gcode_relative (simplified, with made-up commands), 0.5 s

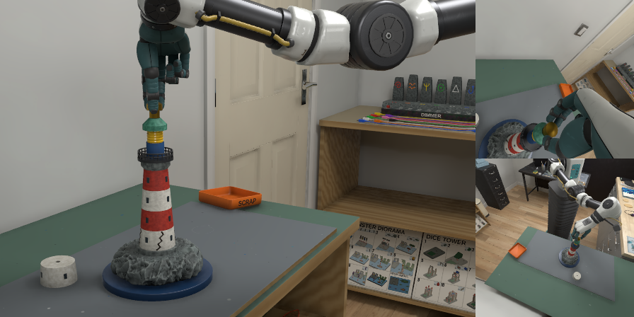R 625 -294 1148, 0 0 -100, -18 -98 0, 20, tips 16 27 125, 24 62 126, 6 63 126, -10 40 66, -21 39 59. Base. Camera 763 618 1268, -28 -93 -22, -96 29 1

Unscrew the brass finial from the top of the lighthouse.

G91 G1 X-0.5 Y-0.4 Z0.0 A0.2 B0.0 C44.3 S2.3
M100 (thumb) 1.6 21.0 -7.3
M100 (index) -1.7 -7.0 -4.0
M100 (middle) -0.9 -9.7 -4.8
M100 (ring) 0.1 0.3 -4.6
M100 (little) 1.3 0.3 -2.9
